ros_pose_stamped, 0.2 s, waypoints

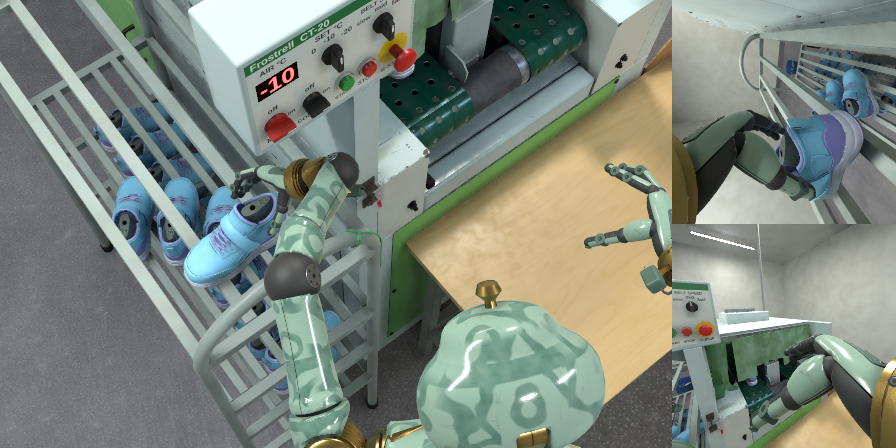R 408 -116 649, 33 75 -58, 94 -20 28, 81, tips 13 -10 103, 18 89 104, 3 90 105. L 463 372 409, -46 43 -78, -68 -73 0, 76, tips 13 5 104, 17 -84 105, 3 -84 105. Camera -136 111 1623, 44 10 -89, 15 -99 -4
right_pose: {position: {x: 0.4084, y: -0.1164, z: 0.6487}, orientation: {x: -0.650, y: -0.605, z: -0.423, w: 0.181}}
right_gripper: {position: 0.0806}
right_thumb: {thumb_x: 0.0126, thumb_y: -0.0103, thumb_z: 0.1033}
right_index: {index_x: 0.0178, index_y: 0.0890, index_z: 0.1043}
right_middle: {middle_x: 0.0034, middle_y: 0.0896, middle_z: 0.1053}
left_pose: {position: {x: 0.4633, y: 0.3722, z: 0.4089}, orientation: {x: -0.877, y: 0.346, z: 0.310, w: 0.123}}
left_gripper: {position: 0.0763}
left_thumb: {thumb_x: 0.0127, thumb_y: 0.0051, thumb_z: 0.1041}
left_index: {index_x: 0.0173, index_y: -0.0839, index_z: 0.1053}
left_middle: {middle_x: 0.0033, middle_y: -0.0837, middle_z: 0.1052}

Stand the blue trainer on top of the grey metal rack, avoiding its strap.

right_pose: {position: {x: 0.4086, y: -0.1163, z: 0.6486}, orientation: {x: -0.650, y: -0.604, z: -0.423, w: 0.181}}
left_pose: {position: {x: 0.4679, y: 0.3572, z: 0.4389}, orientation: {x: -0.866, y: 0.370, z: 0.310, w: 0.131}}
left_gripper: {position: 0.0762}
left_thumb: {thumb_x: 0.0128, thumb_y: 0.0055, thumb_z: 0.1041}
left_index: {index_x: 0.0174, index_y: -0.0839, index_z: 0.1053}
left_middle: {middle_x: 0.0040, middle_y: -0.0841, middle_z: 0.1051}
